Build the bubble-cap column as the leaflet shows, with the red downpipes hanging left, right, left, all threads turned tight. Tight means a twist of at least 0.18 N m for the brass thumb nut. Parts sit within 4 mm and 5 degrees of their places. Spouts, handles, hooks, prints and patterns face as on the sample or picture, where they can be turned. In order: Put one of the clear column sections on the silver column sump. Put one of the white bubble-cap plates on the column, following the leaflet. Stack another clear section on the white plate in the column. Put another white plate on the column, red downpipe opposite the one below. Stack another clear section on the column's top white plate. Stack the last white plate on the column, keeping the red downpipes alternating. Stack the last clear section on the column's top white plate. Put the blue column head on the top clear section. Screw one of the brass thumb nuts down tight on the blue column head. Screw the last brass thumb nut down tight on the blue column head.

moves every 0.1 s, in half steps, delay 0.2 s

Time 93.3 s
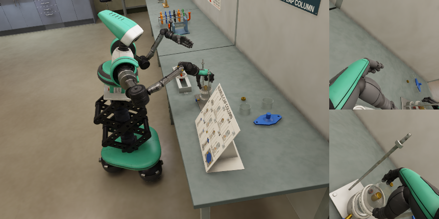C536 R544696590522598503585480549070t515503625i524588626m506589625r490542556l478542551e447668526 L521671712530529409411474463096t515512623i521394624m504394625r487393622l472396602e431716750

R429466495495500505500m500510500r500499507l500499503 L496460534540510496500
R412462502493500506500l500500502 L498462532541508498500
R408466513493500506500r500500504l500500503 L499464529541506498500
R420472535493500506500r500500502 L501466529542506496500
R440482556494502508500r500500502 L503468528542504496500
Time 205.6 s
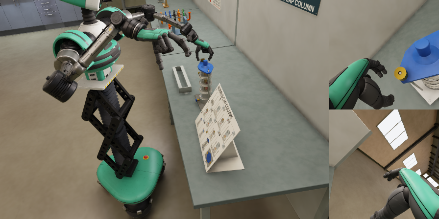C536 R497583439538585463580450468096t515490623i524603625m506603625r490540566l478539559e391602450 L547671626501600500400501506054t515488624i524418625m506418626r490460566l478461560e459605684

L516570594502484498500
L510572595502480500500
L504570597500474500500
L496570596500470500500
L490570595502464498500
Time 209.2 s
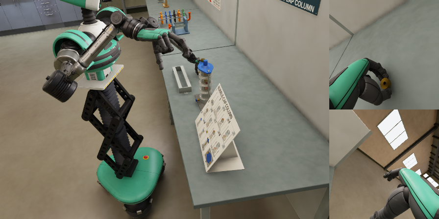C536 R497583439538585463580450468096t515490623i524603625m506603625r490540566l478539559e391602450 L546728688501600500420501440024t515473624i524434626m506433625r490460565l479461559e461624676

Lt501493499i500502499m500502499r500500498l500500498
Lt501492498i500504499r500500497l501500497
L500494500t500497499i500501500m500501499
L500484500t500496499i499503500m500503499r500500497l501500497
L503472492t500495499i499504499m500504499r500500497
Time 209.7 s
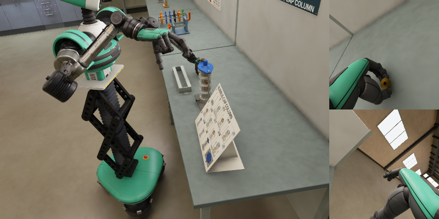C536 R497583439538585463580450468096t515490623i524603625m506603625r490540566l478539559e391602450 L546728688501600500420501440023t516472624i524434625m506433625r490460564l479461557e461624677

L506464478t500494499l500500498
L512452457498500502500t500493498r500500497l500500498
L515440439496498502500t500491498i500504499m500504499l500499498
L519430423494498501500t500490497r500499497l500499498e507466507
L519426417494498501500t500490498m500505498l500499498
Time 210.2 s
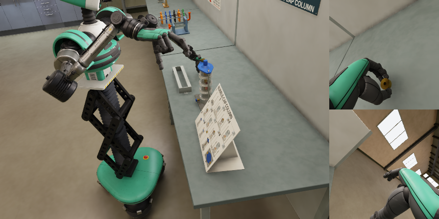C536 R497583439538585463580450468096t515490623i524603625m506603625r490540566l478539559e391602450 L548718681500600499420500440022t515472624i523435625m506434625r490460560l479461554e460619680

L522426414494498503500i499505499r500499498l500499498
L521426416494498503500
L522426414494498501500
L519426415494496501500r499499499l500499499
L519426415494494503500
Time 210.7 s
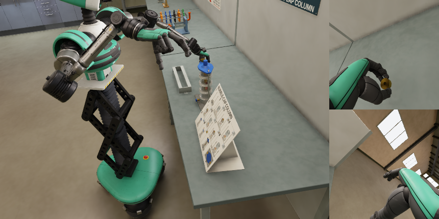C536 R497583439538585463580450468096t515490623i524603625m506603625r490540566l478539559e391602450 L553699660499600494421496438022t515471624i524435625m506435625r490459557l478459552e463612679

L519424417492494503500
L519422415492492503500r500498499e529478470
L517424415494492501500
L520426413496492502500
L520432411498494500500
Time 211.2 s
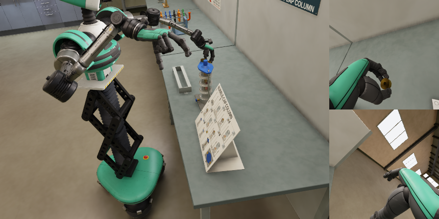C536 R497583439538585463580450468096t515490623i524603625m506603625r490540566l478539559e391602450 L558680638498599488425490434022t515471624i524435625m506435625r490457556l478458551e469608673

L522434408500494500500
L520438405502496500500
L517440401504496500500e534478429
L511446399504498498500e533476425
L501450396506498499500
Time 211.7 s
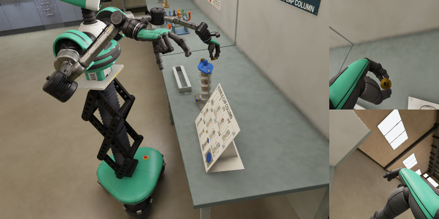C536 R497583439538585463580450468096t515490623i524603625m506603625r490540566l478539559e391602450 L562664615498599488428490431022t515471624i524435625m506435625r490457556l478458551e478604658

L489456393506498499500
L473468393508498499500
L459480396508498497500
L448492403510498499500e508490436
L441504415510498499500
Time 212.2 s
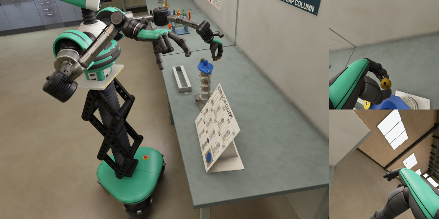C536 R497583439538585463580450468096t515490623i524603625m506603625r490540566l478539559e391602450 L558654589500600494430495429022t515471624i524435625m506435625r490457556l478458551e484601639

L443510435508498499500
L453512458
L472508477502500500500
hold
hold
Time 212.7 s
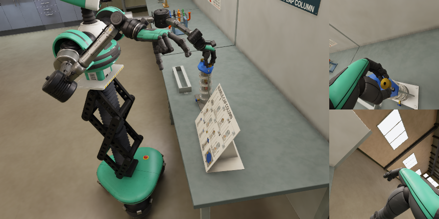C536 R497583439538585463580450468096t515490623i524603625m506603625r490540566l478539559e391602450 L546656574501600499431500428022t515472624i524435625m506435625r490457556l478458551e484601630

hold
hold
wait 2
L500498502
hold
Lt502490498m500504499
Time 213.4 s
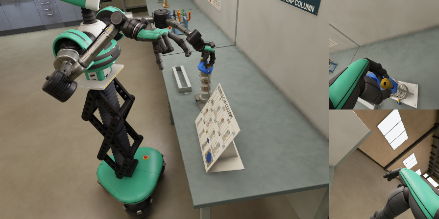C536 R497583439538585463580450468096t515490623i524603625m506603625r490540566l478539559e391602450 L546656574501600499431500428022t515472624i524435625m506435625r490457556l478458551e484601630

hold
hold
L496506500498498498500
L494514499495498494500
L496518502
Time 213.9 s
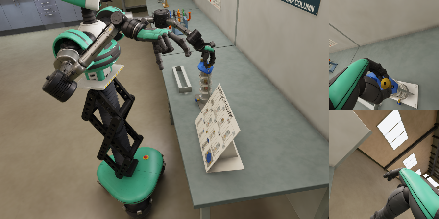C536 R497583439538585463580450468096t515490623i524603625m506603625r490540566l478539559e391602450 L546656574501600499431500428022t516471624i524435625m506434625r490457556l478458551e484601630

L498518502
L500518500
L500518500500506500500t500491497i499506498
L500510500502538498500
L498504502502574498500e494488572
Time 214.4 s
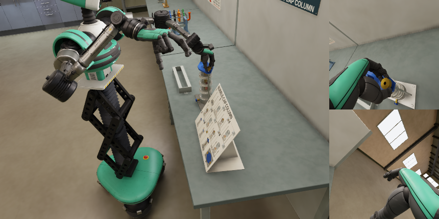C536 R497583439538585463580450468096t515490623i524603625m506603625r490540566l478539559e391602450 L546661573504600497430501428021t517471624i524435625m506435625r490457556l478458551e484604631

L496504502502598498500
L496504502502596498500
L498502502502564498500
Lt498492498
L498502500500506500500
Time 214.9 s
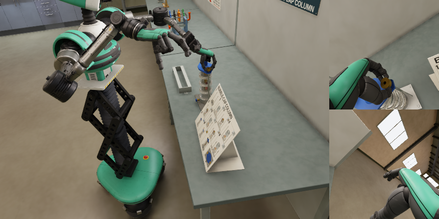C536 R497583439538585463580450468096t515490623i524603625m506603625r490540566l478539559e391603450 L546661574504600497401504486021t517471624i524434625m506435625r490457556l478458551e482602649

hold
hold
L504502502502500502500t499496499i500503499m500502499
L508502503t501500500i500501500m500501500
L514502503502500504500t500501500i500499500m500499500e503494490
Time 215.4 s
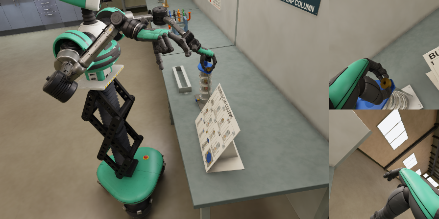C536 R497583439538585463580450468096t515490623i524603625m506603625r490540566l478539559e391603450 L546661574504600497401504489022t516471624i524434625m506434625r490457556l478458551e481602649

L520502506502500504500i500497500m500497500
L527502518504500502500t500500499i500496500m500496500
L529504531504498502500t500498499i500496500m500496500
L541504532t499501499i500491500m500491500r500502504l500501503
L550504520t498504500i500486501m500487501
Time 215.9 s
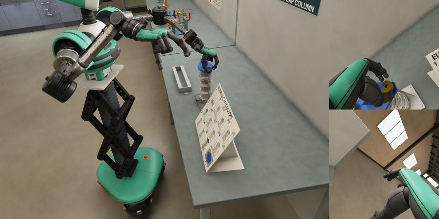C536 R496583439538585463580450468096t515490623i524603625m506603625r490540566l478539559e391602450 L549661576501600500401501489038t517484625i524431625m506431625r490457556l478458551e482601648

L551502494t500505500i500487501m500487501r500502507l501502506
L540500473t502505499l500501503
L520498458t504503500l500500503
L498496454t509501501r500500502l500500502
L473498462t512503501r500500502e503494484
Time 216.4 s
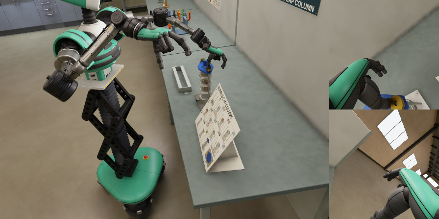C536 R498583440538585463580450468096t515490623i524603625m506603625r490540566l478539559e391602450 L559662576500600500401500489058t506489623i524416626m506416626r490459563l478460556e483603642

L458500476t514510501r500500502
L452504498t512517501r500500502l501500501
L460504523t504520501
L484500541t499513500
L508498543t496504500l500501501
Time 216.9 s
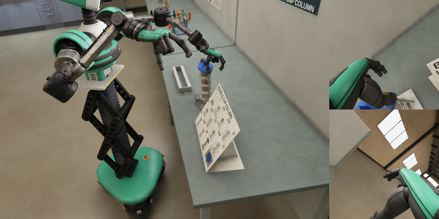C536 R497583438538585463580450467096t515490623i524603625m506603625r490540566l478539559e391602450 L552662572501600500401501489062t523493624i524416626m506416626r490459566l479460559e483602644

L528500528t494496500
L537500509t493492500
L537500487t495489500
L531498471t499488500
L512498459t504490501
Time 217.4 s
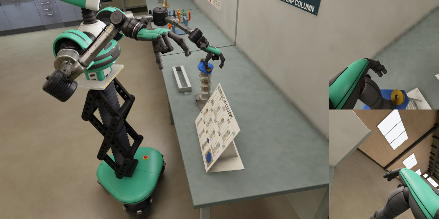C536 R497583439538585463580450468096t515490623i524603625m506603625r490540566l478539559e391602450 L557662579501600500401501489065t510496624i524416626m506416626r490459566l478461560e482602645

L492498455t508493501e505496470
L471502465t509499501e503492486
L460502480t509506501
L456502502500500500500t506513501
L464504525t500517501
